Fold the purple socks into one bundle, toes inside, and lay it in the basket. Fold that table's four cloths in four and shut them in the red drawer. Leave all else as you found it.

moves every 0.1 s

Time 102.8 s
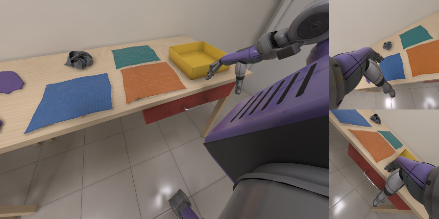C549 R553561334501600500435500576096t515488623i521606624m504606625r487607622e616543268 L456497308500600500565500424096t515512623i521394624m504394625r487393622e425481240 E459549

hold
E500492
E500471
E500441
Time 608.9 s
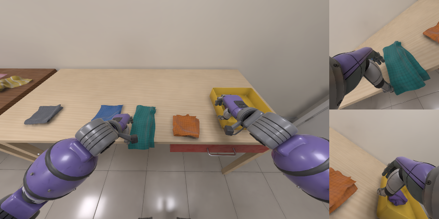C548 R560591330500590544501456590044t515517624i521576625m504576625r488577622e609576231 L460607315499599510506510401082t515502624i521405625m504405625r488404622e405591244 E500548

L501503495503500500500t500499500r500501500
L503505490507501500500t500497500i500502500m500503500r500502500
L505508486511501501500t500496500i500502500m500501500r500503500
L505510483514501501500t500492501i500505501m500502500r500504500
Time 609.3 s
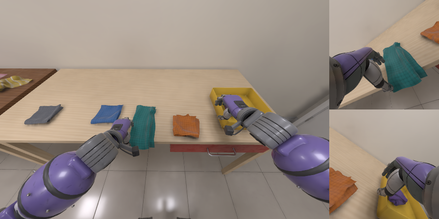C548 R560591330500590544501456590044t515517624i521576625m504576625r488577622e609576232 L461610311499597522505522403077t515498624i521407625m504407625r488406622e404592237 E500548

L506510483515502500500t500499500i500501500m500501500
L506510485515502500500t500497500i500502500m500502500r500503500
L505509488515501501500t500501500m500502500
L505509489515501501500t500499500m500501500r500503500
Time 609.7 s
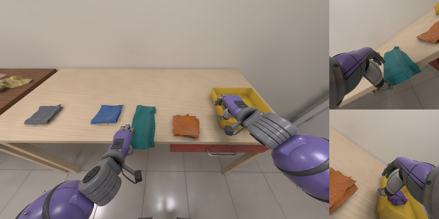C548 R560591330500590544501456590044t515517624i521576625m504576625r488577622e609576232 L463614306499590543503543410072t515496625i521410626m504409625r488410622e402591222 E500548

L506508490516502501500t500495500i500503500m500502500e500497475
L506508491516502500500t500497500i500504500m500505500r500503500
L505508493515501500500t500501500i500501500m500501500
L504509493515501501500t500496500i500503500m500502500r500502500
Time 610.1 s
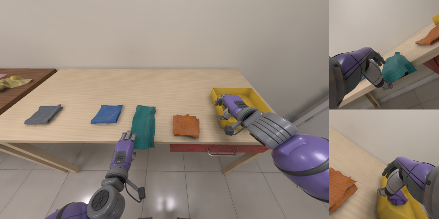C548 R560591330500590544501456590044t515517624i521576625m504576625r488577622e609576232 L466617303500578563501563422067t515494625i521413626m504412625r488413622e403590212 E500548

L504509493515501501500t500502500i500499500m499500500
L504509492516501500500t500497500i500502500m500502500r500502500
L504509493516501500500t500500499i500502500m500502500
L503510494515501500500i500501500m500501500r500503500
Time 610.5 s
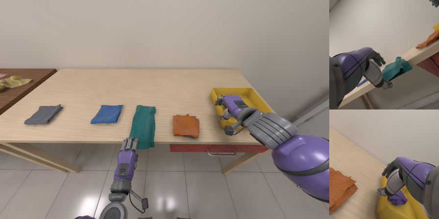C548 R560591330500590544501456590044t515517624i521576625m504576625r488577622e609576232 L468620300501561579499579439062t515491624i521415625m504413625r488415622e406591206 E500548

L503513498515501500500t500495500i500504500m500503500
L503514503515500500500t500497500i500503500m500504500
L502513512512500500500t500495500i500502500m500501500
L501510519509501500500t499500500m500502500
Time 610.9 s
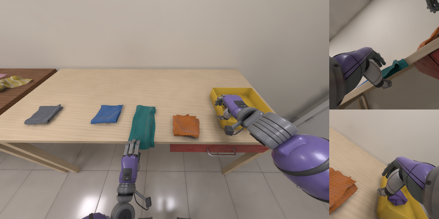C548 R560591330500590544501456590044t515517624i521576625m504576625r488577622e609576232 L469625303501545589499589455056t515487624i521417626m504416625r488417622e410595209 E500548

L500506520505500500500t500501500
L499502517
L499499510
hold
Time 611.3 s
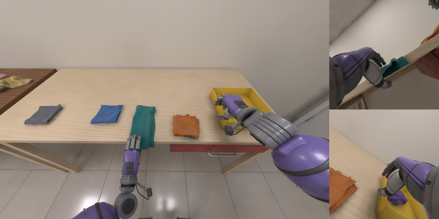C548 R560591330500590544501456590044t515517624i521576625m504576625r488577622e609576232 L469626309501542591499591458056t515489624i521417626m504417625r488417622e413597214 E500548

hold
hold
L500501503
L501501506500501500500t500499500i500502500m500502500r499502500
L501499506t500495500
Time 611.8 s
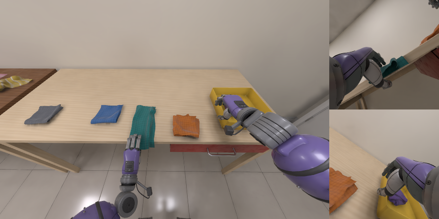C548 R560591330500590544501456590044t515517624i521576625m504576625r488577622e609576232 L469626310502542591499591458056t515489624i521418626m504418625r488417622e413598215 E500548

L500498504t500498500m500502500r500502500
L500498500t500498500i500501500r500503500
L500498497t500494500i500504500m500503500r500505500
L500497494t500496500i500505500m500505500
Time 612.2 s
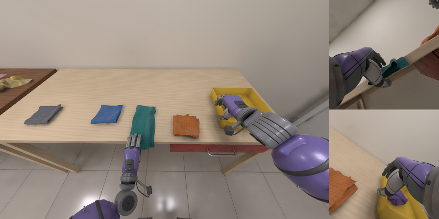C548 R560591330500590544501456590044t515517624i521576625m504576625r488577622e609576232 L469625311502542591499591458049t515485624i521420626m504420625r487421622e412597215 E500548

L500497494t500497500i500502500m500502500r500505500
L500497495i500502500m500502500r500502500
L500497496t500496500i500505500m500505500r500505500
L500497497
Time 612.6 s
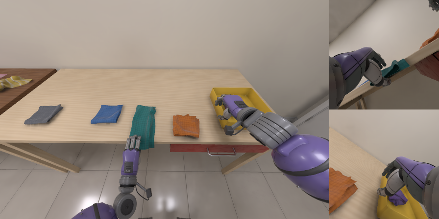C548 R560591330500590544501456590044t515517624i521576625m504576625r488577622e609576232 L469624308502542591499591458041t515481624i521425626m504425625r487426622e411597214 E500548

L499497497t500496500i500506500m500505500r500505500
L499497498t500496500i500505500m500504500
L500497498t500496500i500506500m500505500r500504500
L501497499t500496500m500505500r500503500
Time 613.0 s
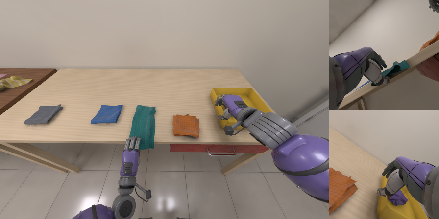C548 R560591330500590544501456590044t515517624i521576625m504576625r488577622e609576232 L469623307502542591499591458029t515476624i521432626m504431625r487431622e411596213 E500548

L500497499t500496500i500505500m500505500r500505500
L500497498t500496500i500503500m500504500
L500498498t500495500i500504500m500505500r500505500
L500498498t499495500
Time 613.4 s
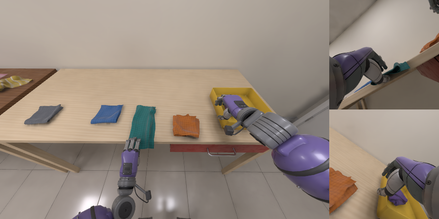C548 R560591330500590544501456590044t515517624i521576625m504576625r488577622e609576232 L469621307502542591499591458019t516471624i521437626m504437626r487437622e410596212 E500548

L500498499t499495500i500505500m500505500r500505500
L500498499t500495500m500503500r500503500
L500499499t501496499i500504499m500502499r500507500
Lt500498500i500501500r500501500
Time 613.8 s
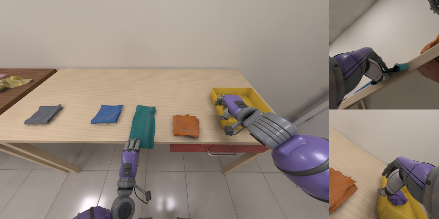C548 R560591330500590544501456590044t515517624i521576625m504576625r488577622e609576232 L469621306502542591499591458008t515465624i521442625m504442625r487442622e410595212 E500548

Lt500498500i500501500m500502500r500501500
Lt500498499i500502499m500501500r500503500
L500500499t500499500i500501500r500500499
hold
